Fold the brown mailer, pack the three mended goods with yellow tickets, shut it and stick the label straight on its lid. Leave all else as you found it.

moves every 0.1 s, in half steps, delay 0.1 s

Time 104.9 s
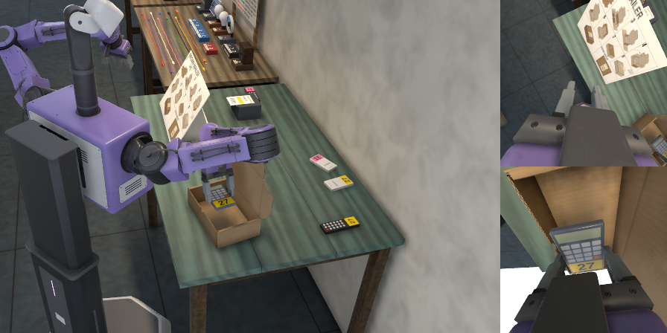C536 R492782586514595473589500546074e518690535 L399715692517587547593502464034e308687663

hold
R506530501
R512560505
R518588504
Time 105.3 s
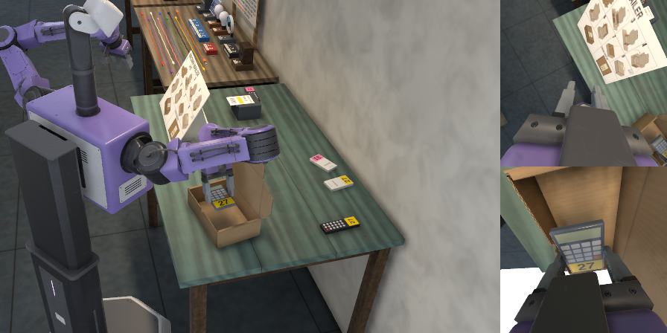C536 R492783586514595473589500546074e518690536 L399715692517587547593502464034e308687663

R521594506e509546535
R519588506e509546529
R514576505e506542526
R508560503e504532520
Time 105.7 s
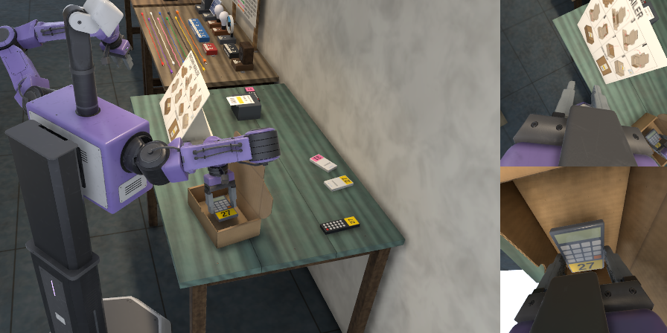C536 R495797587514595472589500546074e520697542 L399715692517587547593502464034e308686663

R504544502
R500526500
R500512500500500500517
R500504500
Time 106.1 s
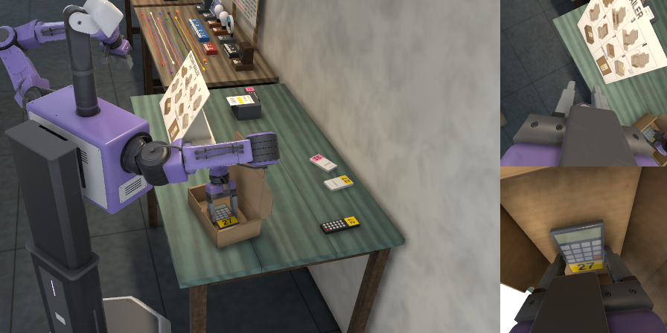C536 R496805588514595472589500546074e520701545 L399715692517587547593502464034e308687663

hold
hold
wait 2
R498468498
R494434497
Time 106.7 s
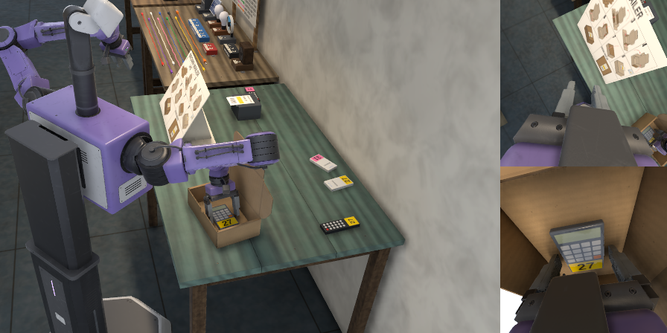C536 R496806588514595472589500546091e520701545 L399715692517587547593502464034e308687663

R485394493e495450450
R479372488500498500492e491446441
R483360487500492500500e488444433
R495354488500484500500e482446431
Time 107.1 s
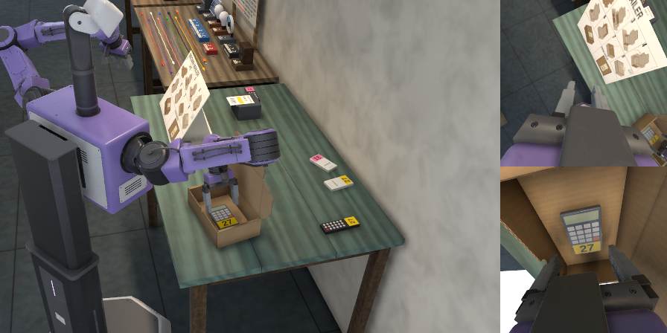C536 R494790587515595473589500547083e519695539 L399715692517587547593502464034e308687663

R507352493498476500492e480448432
R516350497498470500500e478456432
R520348498498468500496e476462438
R522348498498466500500e473464446
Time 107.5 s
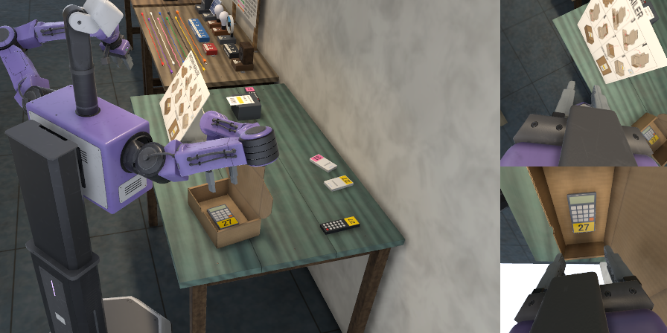C536 R495766586518595476582499557071e517687527 L399715692517587547593502464034e308687663

R524348498498466500500e472464452
R526350498498466498500e472466458
R534358499498468498500e481480464
R548372500498468498500e489496471
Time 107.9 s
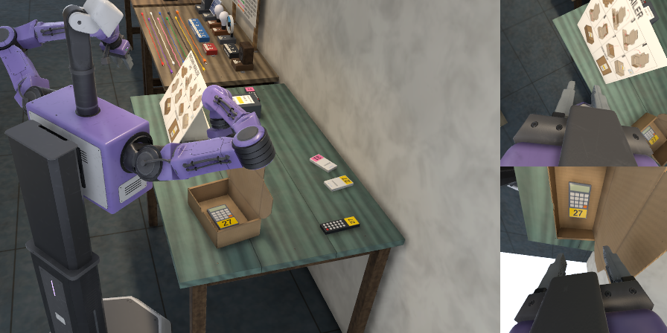C536 R499742585522595480570499572071e512682518 L398715692517587547593502464034e308687663

R578404499498468500500
R610434498498466500500
R634458498498466500500
R648472497498466500500
